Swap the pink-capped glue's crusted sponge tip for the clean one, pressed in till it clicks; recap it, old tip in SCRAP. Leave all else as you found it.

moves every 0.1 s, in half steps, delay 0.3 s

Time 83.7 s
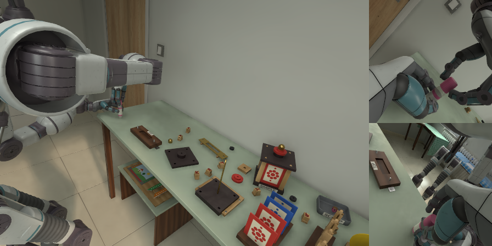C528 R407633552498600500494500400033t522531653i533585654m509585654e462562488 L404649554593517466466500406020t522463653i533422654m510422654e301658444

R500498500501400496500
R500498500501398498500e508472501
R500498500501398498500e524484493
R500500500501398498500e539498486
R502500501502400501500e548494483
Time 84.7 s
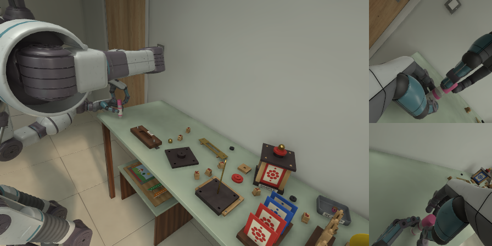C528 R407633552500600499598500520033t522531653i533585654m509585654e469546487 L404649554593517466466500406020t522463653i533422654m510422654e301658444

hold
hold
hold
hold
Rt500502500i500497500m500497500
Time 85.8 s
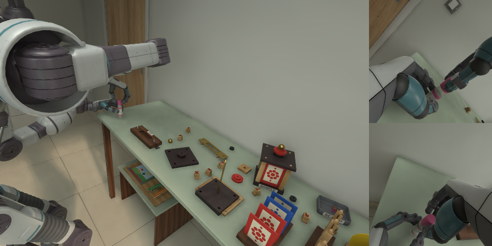C528 R407632552500600500595500531025t522534653i533580654m509580654e472541486 L404649554593517466466500406020t522463653i533422654m510422654e301658444

Ri500495500m500496500
Ri501500500m500496500
Ri500501500m500496500
Rm500495500
Rt500509499i499495499m500497499
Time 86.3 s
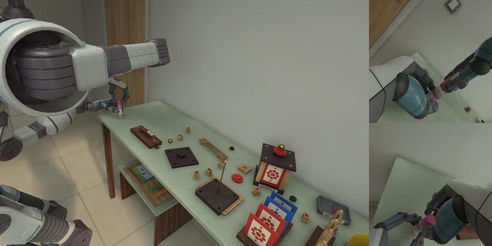C528 R407632552500600500595500531022t522532653i534576655m509574654e472542486 L404649554593517466466500406020t522463653i533423654m510422654e301658444

R499502502500504500500t501513497i499492498m499496497
R500502500500526500500
R498502499500550500500t501513497i499493498m499495497
R496502499498574499500t502515496i499492497m500494497
R496502499498592499500t502517496i499490497m500493497
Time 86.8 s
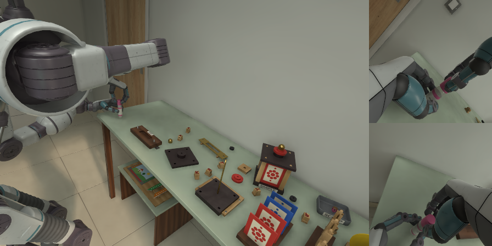C528 R407632552500600500597500524018t521535653i533575655m509572654e471543486 L404649554593517466466500406020t522463653i533422654m510422654e301658444

R496502499498600499500t502519494i498489496m500492496
R496502499498602499500t502522494i498488496m499491496e457538514
R496502499498602499500t503523493i497487496m499490496e464518513
R496500501498600499500
R495502502498600499500e491530497
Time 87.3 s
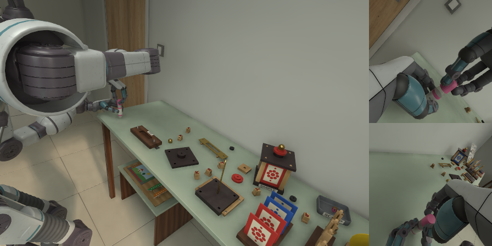C528 R406633551500600500580500440016t521537653i534575654m509572653e460554490 L404649554593517466466500406020t522463653i533423654m510422654e301658444

R497502501500600500500
R497502501500600500500
R499502502499600502500
R499502504499600502500
R499504504499600502500
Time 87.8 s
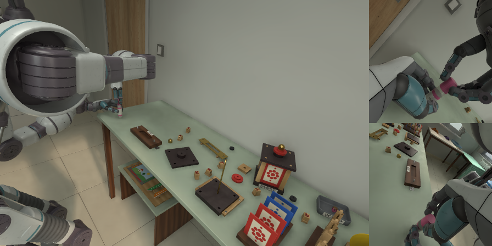C528 R405633552501600500502500400016t522536653i533575655m508571653e459561490 L403649554593517466466500406020t522463653i533423654m510422654e301658444

R499502504501600503500
R501502504501600503500
R502504505501600503500
R502502505501598503500
R501502503501584503500
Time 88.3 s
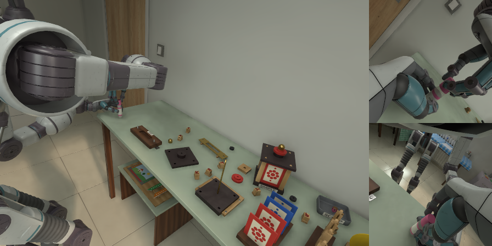C528 R405633553501600500428501430016t522536653i533575655m508571654e475569481 L403649554593517466466500406020t522463653i533423654m510422654e301658444

R501502503503566503500
R499502502503538503500
hold
Rt510522493i498488495
hold
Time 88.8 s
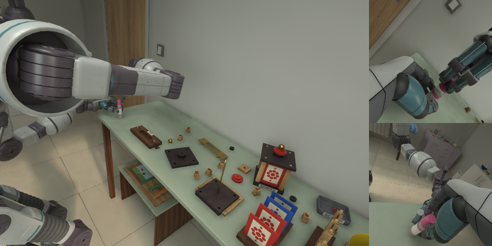C528 R405633553501600499401500489015t516537652i534573654m508572654e492571469 L403649554592517466465500406020t522462653i534422654m510422655e300658444

Rt508517496i498491497m500492497
R502502501500502500500t503506499i499498500m500497499
Rt499500500i499501500m500501500
Rt500499500
R499502502500498500500i500501500m500501500
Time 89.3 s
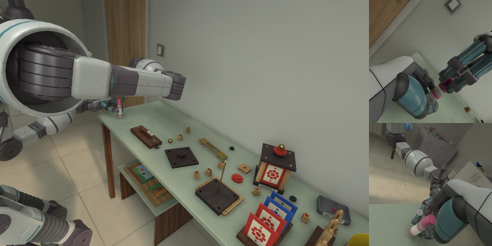C528 R405633553500600500400500490017t515536652i534573655m509573654e493572468 L403649554592517466465500406020t522463653i534422654m510422655e300658444

Rt501500500i500501500m500501500
R499498502t501498500i500503500m500503500
R500482500t502495500i500510500m500509500
R500462500t505491500i500512500m500513500
R501452498503500499500t505489500i500513500m500514500
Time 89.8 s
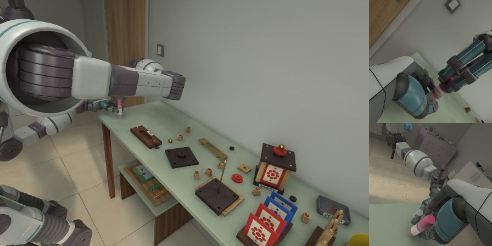C528 R405633553500600500401500490021t515533653i534575654m509574654e493571468 L404649554593517466466500406020t522463653i533422654m510422655e301659444

R500452494504496499500t503491500i500510500m500511500
R502456482507490498500t501496500m500507500
R504458472511484498500t501500500
R504464459516476497500
R505464451520470498500t501502501
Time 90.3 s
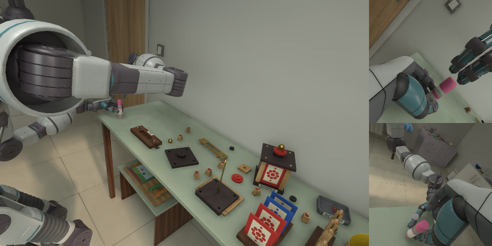C528 R405620551501600504401501485051t520521653i534593654m509593654e495566468 L404649554593517466466500406020t522463653i533422654m510422655e301659444

R505468451520470498500
R503472455518474498500
R502476458516476497500
R503478461516476497500e525482477
R504482465513478498500
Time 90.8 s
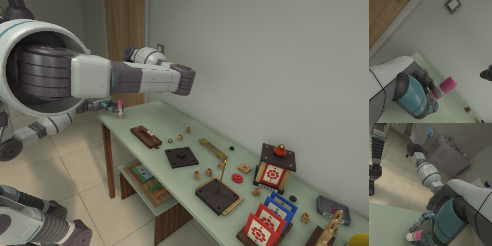C528 R406612540500598522408508463050t521523653i534593654m509593654e504562461 L404649554593517466466500406020t522463653i533422654m510422655e301659444

R503486473509484499500
R501492485504492499500
hold
hold
hold
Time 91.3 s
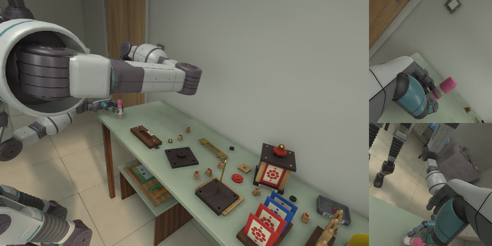C528 R407608533498595531414514451050t521523653i534593654m509593654e508559457 L404649554593517466466500406020t522463653i533422654m510422655e301658444

hold
Lt501482495i499511496m499509497
Lt500494499i500504499m499503499
Lt500501500i500499500m500499500
hold
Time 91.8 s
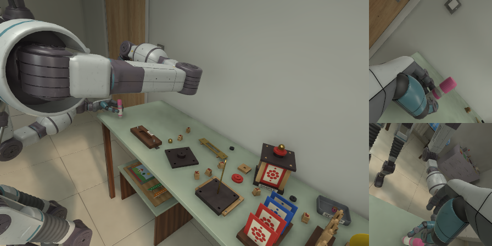C528 R407608533498595531414514451050t521523653i534593654m509593654e508559457 L404649554593517466466500406021t522463653i534422654m510422655e301658444

Li499499500m500499500
Lt500500499i500499500m500499500
Lt500502500i500497500m500497500
L497500501t499506500i500493500m500492500
L486498504t499509500i500491500m500491500
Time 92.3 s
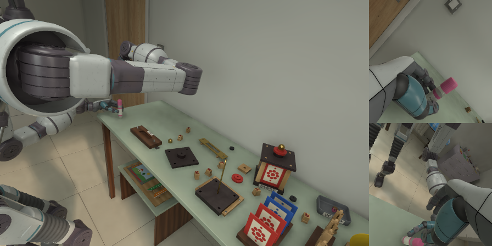C528 R407608533498595530414514451050t521523653i534593654m509593654e508559457 L404649554592517466466500406026t523466653i534420655m510420655e301658444

L471498509t499510500i500489500m500490500
L454494517t500509500i500491500m499491500
L441488524t500506500
L431474527
L429462526
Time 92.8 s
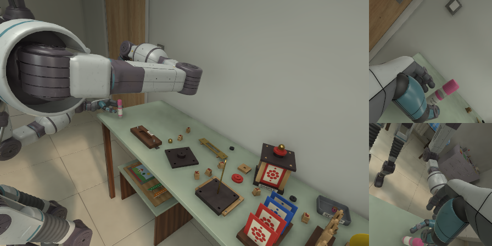C528 R407608533498595531414514451050t521523653i534593654m509593654e508559457 L397648557593517466466500406051t522478653i534406655m509406655e298658445

L434456523
L447458519
L469474510
L490490505
hold
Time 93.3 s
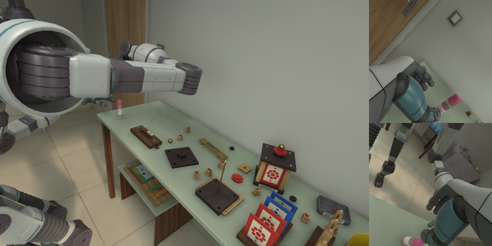C528 R406608533498595531414514451050t521523653i534593654m509593654e508559457 L382639562592518466466500406055t521480653i534405655m509404655e288654449

hold
hold
hold
hold
hold
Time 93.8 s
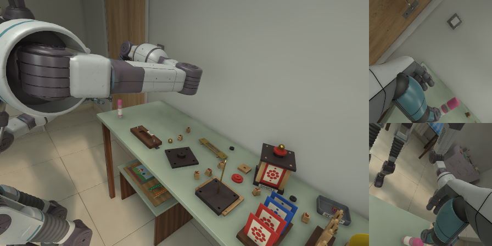C528 R407608533498595530414514451050t521523653i534593654m509593654e508559457 L380638563592517466466500406055t521480653i534405655m509404655e287653450

L500500500
hold
hold
hold
hold
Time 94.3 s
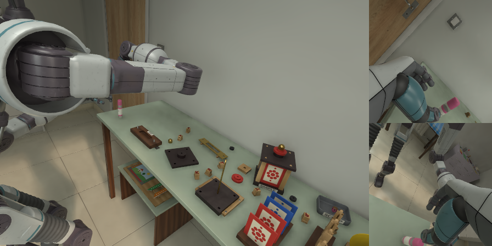C528 R407608533498595530414514451050t521523653i534593654m509593654e508559457 L380638563592517466466500406055t521480653i534405655m509404655e287653450

done
